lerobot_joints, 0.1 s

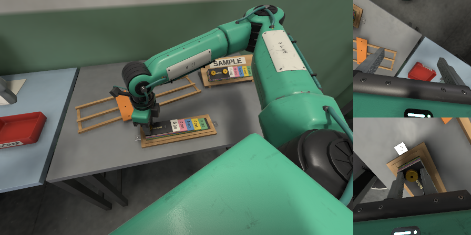R joints 99 42 -104 125 -89 79 33, 449 -146 56, -1 1 -100, 75 -66 -1, 34. L joints 117 40 -84 111 -62 104 -104, 461 152 319, 0 0 -100, 0 100 0, 110. Torso joints 546. Base. Camera 118 -43 512, 53 -36 -77, -56 -83 0
{"right_j1.pos": 99.4, "right_j2.pos": 42.2, "right_j3.pos": -104.2, "right_j4.pos": 125.2, "right_j5.pos": -88.6, "right_j6.pos": 79.3, "right_j7.pos": 33.1, "right_grip.pos": 31, "left_j1.pos": 117.0, "left_j2.pos": 40.4, "left_j3.pos": -83.6, "left_j4.pos": 111.4, "left_j5.pos": -61.6, "left_j6.pos": 103.8, "left_j7.pos": -104.2, "left_grip.pos": 100, "t1.pos": 546.0, "forward.pos": 0.0, "left.pos": 0.0, "turn_left.pos": 0.0}

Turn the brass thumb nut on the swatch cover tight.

{"right_j1.pos": 98.9, "right_j2.pos": 42.0, "right_j3.pos": -104.2, "right_j4.pos": 125.0, "right_j5.pos": -88.9, "right_j6.pos": 79.4, "right_j7.pos": 5.9, "right_grip.pos": 31, "left_j1.pos": 116.8, "left_j2.pos": 40.4, "left_j3.pos": -83.7, "left_j4.pos": 111.7, "left_j5.pos": -61.8, "left_j6.pos": 103.6, "left_j7.pos": -104.2, "left_grip.pos": 100, "t1.pos": 548.3, "forward.pos": 0.1, "left.pos": 0.0, "turn_left.pos": 0.0}
